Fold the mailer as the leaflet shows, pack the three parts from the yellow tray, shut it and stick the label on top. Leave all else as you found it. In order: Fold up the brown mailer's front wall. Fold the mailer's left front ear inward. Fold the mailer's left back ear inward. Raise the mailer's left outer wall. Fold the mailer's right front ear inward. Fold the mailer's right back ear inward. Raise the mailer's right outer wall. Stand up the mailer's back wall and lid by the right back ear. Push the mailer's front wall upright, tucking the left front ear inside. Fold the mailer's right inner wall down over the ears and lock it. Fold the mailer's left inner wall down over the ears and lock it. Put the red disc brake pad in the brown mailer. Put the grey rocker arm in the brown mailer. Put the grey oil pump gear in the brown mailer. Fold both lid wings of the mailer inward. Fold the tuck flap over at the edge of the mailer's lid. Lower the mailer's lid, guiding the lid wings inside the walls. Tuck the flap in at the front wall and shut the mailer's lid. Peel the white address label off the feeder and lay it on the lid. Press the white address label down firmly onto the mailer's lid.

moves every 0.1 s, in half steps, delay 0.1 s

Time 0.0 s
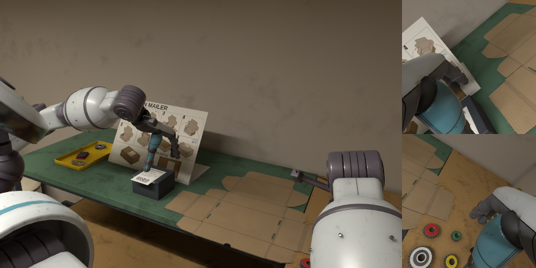C519 R582613404500600500563500578119t521486652i530630654m506630655e532602283 L472616510500600500438500422119t522514652i530370654m506370654e355592537

hold
R493502516500498500500
R481504541500494500500
R472504567500490500500
R463506584500486500500
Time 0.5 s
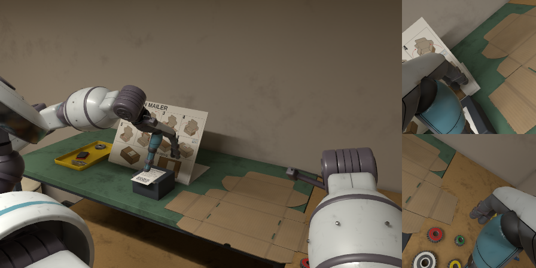C519 R580614410500600500560500580119t521486652i530630654m506630655e533595283 L472616510500600500438500422119t522514652i530370654m506370654e355592537

R459506595502484499500e509348546
R455508603503484500500e512366565
R453510610503482500500
R451510614503482500500
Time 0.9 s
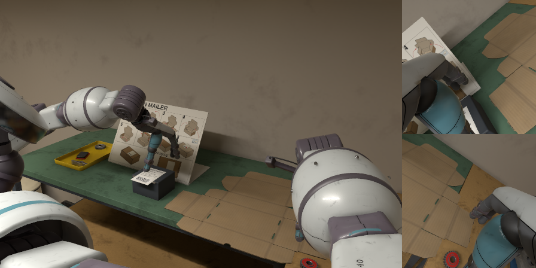C519 R571615430501600499551501586119t521486652i530630654m506630655e535564293 L471616510500600500438500422119t522514652i530370654m506370654e355592537

R449510616503482500500
R449510616503482500500
R451510617503482500500
R451508617504482502500
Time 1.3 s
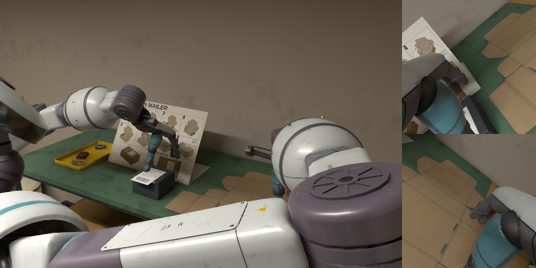C519 R560618454501600499539501592119t521486652i530630654m506630655e538543315 L471616510500600500438500422119t522514652i530370654m506370654e355592537

R449510616503480500500
R451510614503482500500
R454508609503484500500
R459506595503484500500
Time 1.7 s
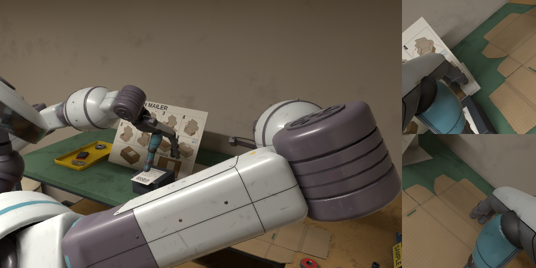C519 R550620479500600499526501596119t521486652i530630654m506630655e539535340 L472616510500600500438500422119t522514652i530370654m506370654e355592537

R466506579503486500500
R472504567503490500500
R481502546503494500500
R491502520
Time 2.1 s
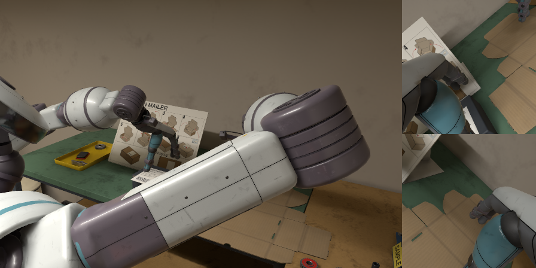C519 R543621495500600500518500598119t521486652i530630654m506630655e539534357 L472616510500600500438500422119t522514652i530370654m506370654e355592537

hold
hold
hold
B500498500
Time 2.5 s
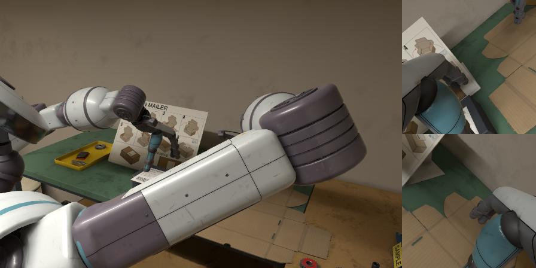C519 R542621496500600501517499599119t521486652i530630654m506630655e539534360 L472616510500600500438500422119t522514652i530370654m506370654e355592537

B502493501
B504486503
B506479504
B507473504
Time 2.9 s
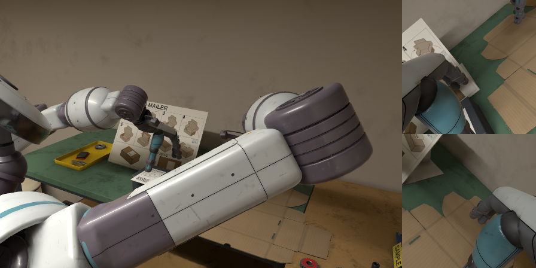C519 R545621495500600501517499599119t521486652i530630654m506630655e542534359 L474616509500600500438500421119t522514652i530370654m506370654e356592536

B508469505
B508466506
B509466506
B509468505
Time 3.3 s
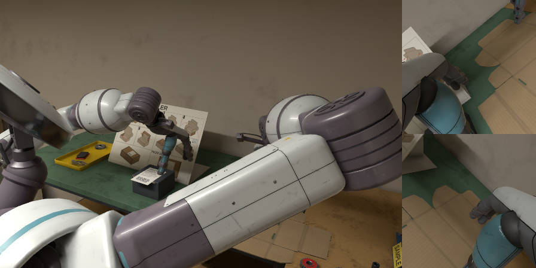C519 R556621492500600501515499599119t521486652i530630654m506630655e554534356 L485616505500600500439500420119t522514652i530370654m506370654e366592530

B508471505
B506475504
B504482503
B503489502
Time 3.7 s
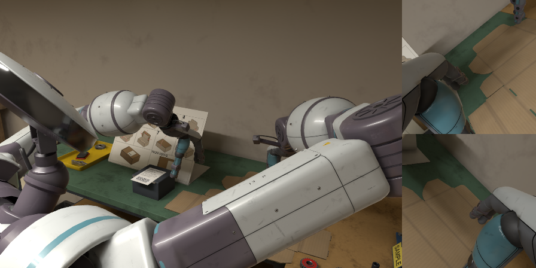C519 R566622490500600501514499599119t521486652i530630654m506630655e566534354 L495616502499600500440500420119t522514652i530370654m506370654e376592525

hold
hold
hold
hold
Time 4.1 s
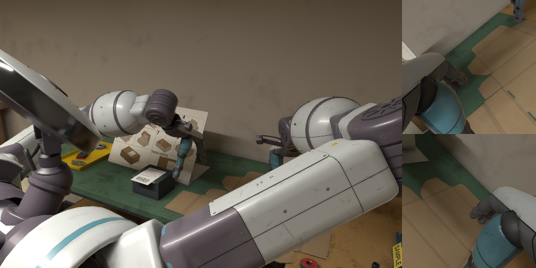C519 R567621490500600501514499599119t521486652i530630654m506630655e569534353 L495616501500600500441500419119t522514652i530370654m506370654e378592524

hold
hold
hold
hold
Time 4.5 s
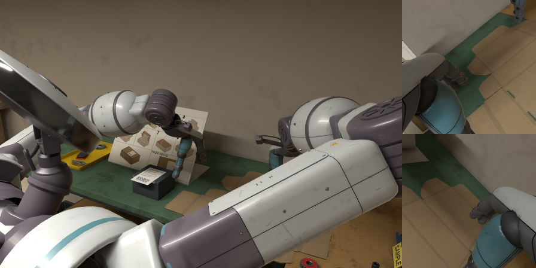C519 R567621489500600501514499599119t521486652i530630654m506630655e569534353 L496616501500600500441500419119t522514652i530370654m506370654e377592524

hold
Li499500500m500503500
Li497500500m500524497
Li494500500m501557479
Li493500499m502566451
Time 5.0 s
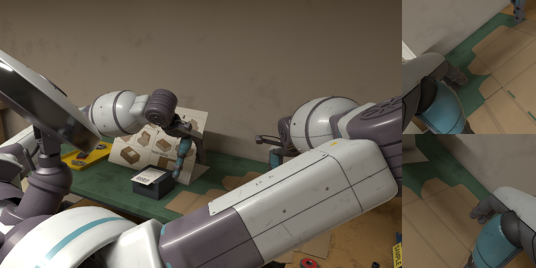C519 R567621489500600501514499599119t521486652i530630654m506630655e569534353 L495616501500600500441500419119t522514652i529370654m506378654e378592524

Lm502544446
Lm502516464
hold
Lm500501496
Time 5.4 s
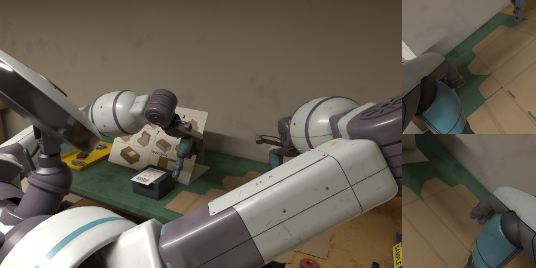C519 R567621489500600501514499599119t521486652i530630654m506630655e569534353 L495616501500600500441500419084t522514652i522374654m508445597e378592524

Lt500499500i500501500
R500516500 L504506489503500497500t500496501i500504500
R500536500 L508514475506502495500t500493501i500506500
R500558500e515530509 L512520464508502494500t500491501i500506499
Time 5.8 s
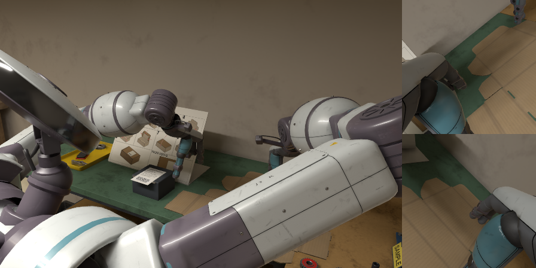C519 R567622489500600501514499599119t521486652i530630654m506630655e569534353 L496616501500600501441501419079t522512652i522380656m508446593e378592524

R503570500e522546508 L515520462509502492500t500490501i500507499
R503574500e519542511 L515520462509504492500t499490500i499507499
R502566499500498500500e510524512 L515522462509504492500t499490500i499509500
R499554498e506516513 L513522462509502492500t500490500i500510496
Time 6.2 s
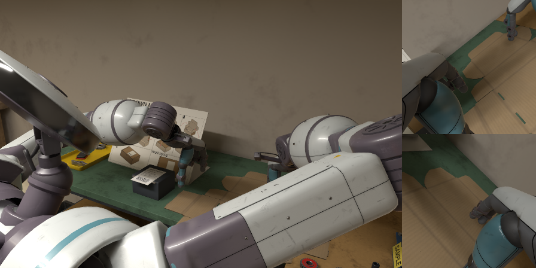C519 R567636490500600500514500599119t521486652i530630654m506630655e572542356 L499620493506600507439509421062t522500654i522389655m508446593e382595524

R497544500 L511522460509502492500t500491498i501510490
R500528500 L514522460509502492500t501490492i501505492
R500512500 L515522462511502491500t502490487i501503492
L514522460509504492500t501495492i501504493
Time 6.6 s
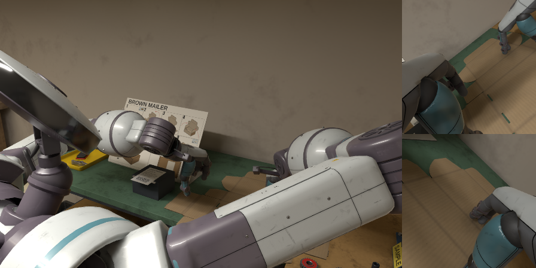C519 R567646489500600500513500599119t521486652i530630654m506630655e573545359 L502625485511598514439518423042t522486651i522402646m508446593e387598523

L513522459509504492500t500498495i501503494e530510496
L513520462509502492500t500498496i500500501e535508495
L514522460509502492500t501494496i500502502m500500498e537512495
L515524462509502492500t500499497i500500499m500500499e537516495
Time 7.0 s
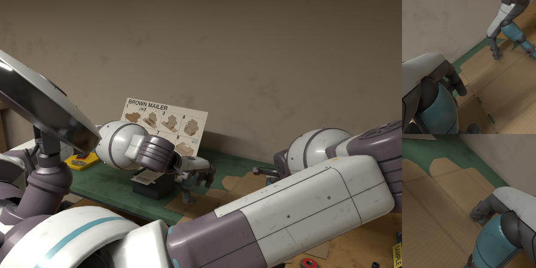C519 R567646489500600500513500599119t521486652i530630654m506630655e573545359 L505629477518596521439528426034t523480641i523405640m508446593e394600522

L515522462509504492500t500499501i500503498e538516493
L514522463509504492500t500495501i501506498m500500497e537516491
L513522462509502492500t500501499i500499499m500500501e541514490
L513524462509502492500
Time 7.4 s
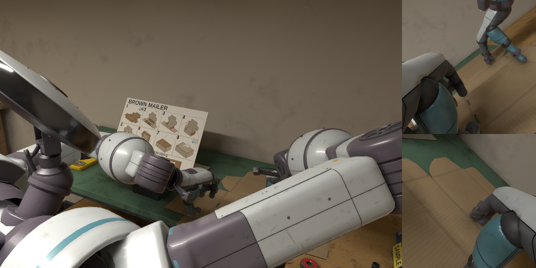C519 R567646489500600500513500599119t521486652i530630654m506630655e573545359 L509634469524593527439536430029t523476639i524408640m508446591e402603521

L514526460509502492500
L514530466509502492500
L512534470508502494500
L508538481505502496500e520522489
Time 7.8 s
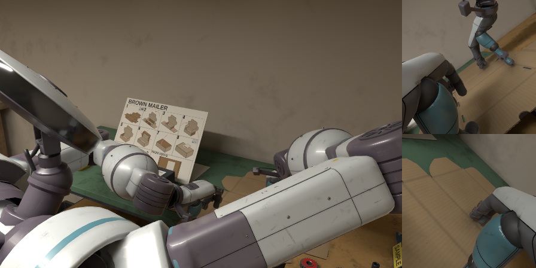C519 R567646489500600500513500599119t521486652i530630654m506630655e573545359 L512639461529590533440544433033t523478638i524405639m508446593e411608518

L502544490t501500500e506520495
L500534497e499514498
hold
hold
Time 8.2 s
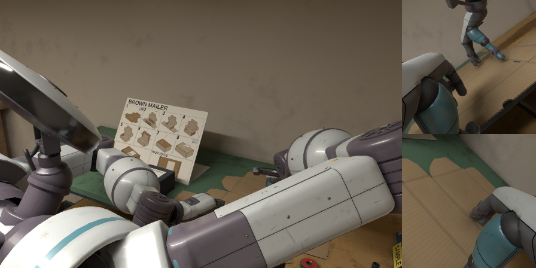C519 R567646489500600500513500599119t521486652i530630654m506630655e573545359 L513647459531588535440547435033t524479638i524405639m508446593e414612517

hold
R500502500
R500508500
R500512500
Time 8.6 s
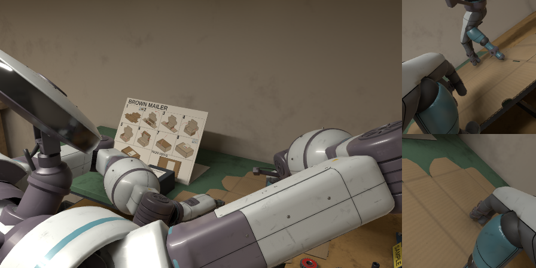C519 R567646489500600500513500599119t521486652i530630654m506630655e573545359 L513647459531589535440547435033t524479638i524405639m508446593e414612517

R500514500
R500514500
R500514500
R500516500
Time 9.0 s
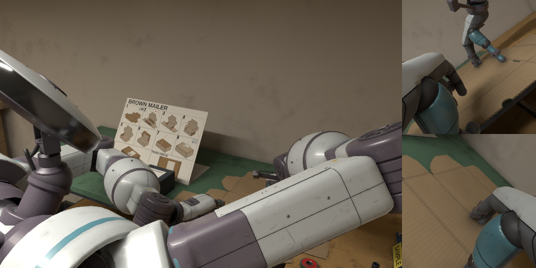C519 R567648490500600501513499599119t521486652i530630654m506630654e573545359 L513647459531589535440547435033t524479638i524405639m508446593e414612517

R500520500
R500524500
R502528499
R502530499m500501501
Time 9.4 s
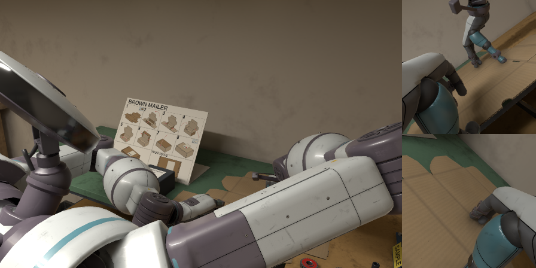C519 R567649490501600503513497599119t521485652i530630654m506629654e573546359 L512647458531588535440547435033t524479638i524405639m508446593e414612517

R502532499
L504502505500500500500
Rt501502501m500502502
hold
Rm500503502
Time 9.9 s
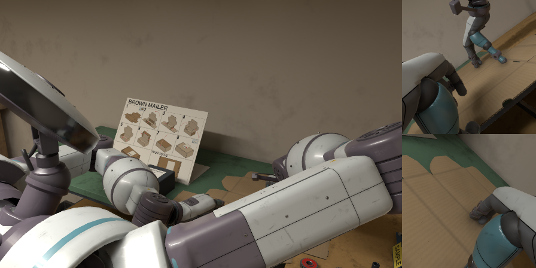C519 R567649490501600503513497599119t521485651i530630654m506629654e573546360 L512646458531588535441547435033t524479638i524405639m508446593e414612517

Rt501503501
Rm500504501 L503504503
R502534499
R502536499
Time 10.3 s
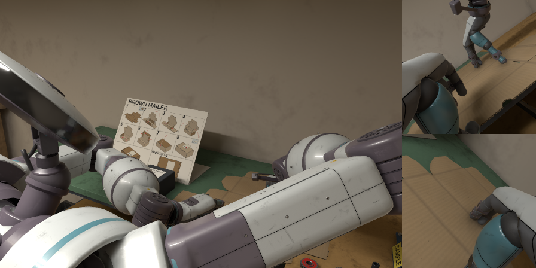C519 R567649490501600504513496599119t521485651i530630654m506629655e573546359 L512646458531588535441547435033t524479638i524405639m508446593e414612517

Rm500504500
Rt502504501
Rm500504500
hold
Rm500504501
Rt502504502
hold
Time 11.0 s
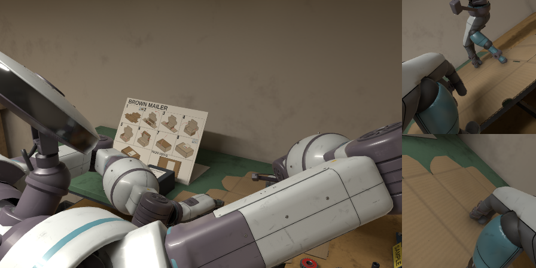C519 R567649489501600503513497599119t521485651i530630654m506630654e573546360 L512646458531588535441547435033t524479638i524405639m508446593e414612517

Rt502505502m500505501
hold
L504510505500500500500
L504530505503500497500
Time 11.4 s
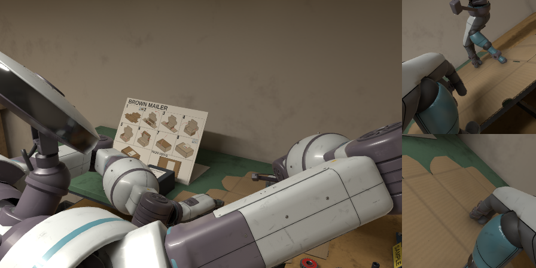C519 R567649489501600503513496599119t521486652i530630654m506630655e573546359 L512646458532588535441547435033t524479638i524405639m508446593e414612517

Rt502504501m500505500 L505544509505500496500
L512536521e488512502
L518518532e482496507
L519500533497500503500e482486509
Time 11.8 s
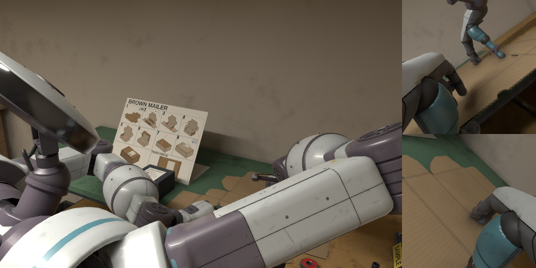C519 R567649489501600503513497599119t521486652i530630654m506630654e573546359 L513653461533587537442550436033t524479638i524405639m508446593e412615516

L517488530491500508500e483480508
L511476520480500516500e486476508
L504470517475498520500t499499499e488474507
Rt502505501 L499466527481494515500e486474508
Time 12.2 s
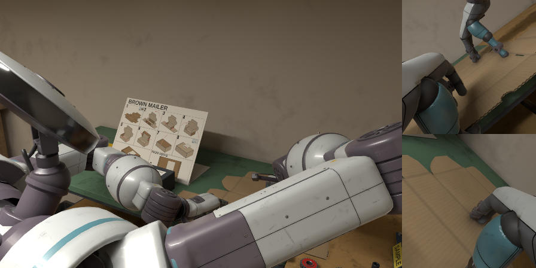C519 R567649489501600503513497599119t521486651i530630654m506630654e573546359 L515650465526592529438539432034t524480638i524405639m508446593e409612518

L497462538489490509500e487476506
Rt501506501 L504460543495484504500e500476503
R502536499 L514460546498480501500t498498498e513476500
Rt498505501 L522468549498478501500t498497498e519480498
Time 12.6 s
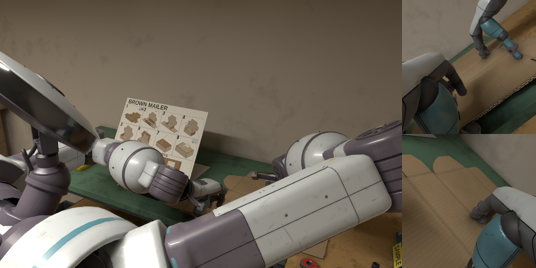C519 R567649490501600502514498599119t525487652i530630654m505631654e573545360 L515642472519595525443531424034t524480638i524405639m508446593e407607519

Rt497504501m502503501 L524478555498478501500e516484497
Rt496504500m502502501 L525492557500482500500e509490498
Rt495504500 L526502554500488500500t500497499
Rt494504500m502501501 L521510545501492502500
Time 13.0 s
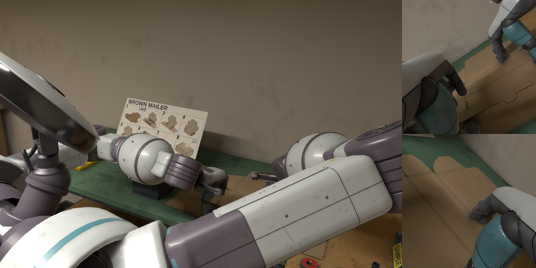C519 R567649490501600502514498599119t525488652i530630654m505633654e573545360 L519637482515595527454531417033t523479637i524405639m508446593e410604519

Rt494505501m502500501 L518516535
Rt493505501m502499501 L517518527
Rt493505501m503498501 L513518523
Rt492505501 L508514517
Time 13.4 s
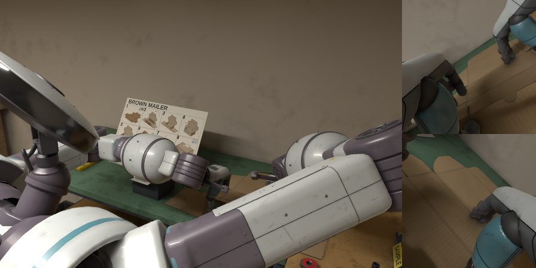C519 R567649490501600502515498599119t525488652i530630654m505633654e573545360 L522639489514595528457531416032t523478637i524405639m508446593e410605519

Rm503498501
Rt492506501m503497501
Rt492505500
Rt492505500 Lt500499500
Rm503496502
Rt492504500
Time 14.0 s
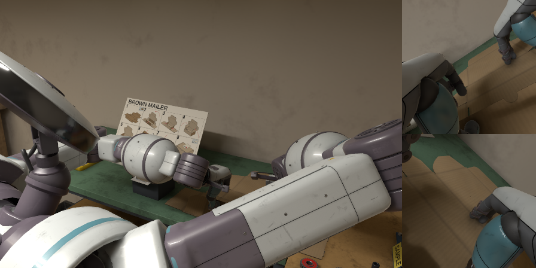C519 R567649490501600502515498599119t523489652i530630654m505633654e573545360 L522640490514595528457531416032t523478637i524405639m508446593e410605519

R502536499t492504500m503495502 Lt499500500
Rm503494502
Lt500500501
Rm504493502
hold
Rt492505500
Rm504492502
hold
Rt492505500
Rm503491503
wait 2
Rt493504500m503491502 Lt500501501
Rm503490502
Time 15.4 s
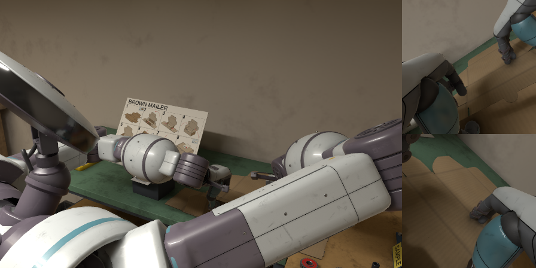C519 R567649490501600503515497599119t521488652i530630654m506632654e573545360 L522639490514595528457531416033t523479637i524405639m508446593e410605519

Rt494504500
hold
hold
Rm504490502
Lt501500500
Rt495504500m503489502
hold
hold
hold
Rm503489502
Rm503488502
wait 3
Rt496504500
hold
Rm502491502
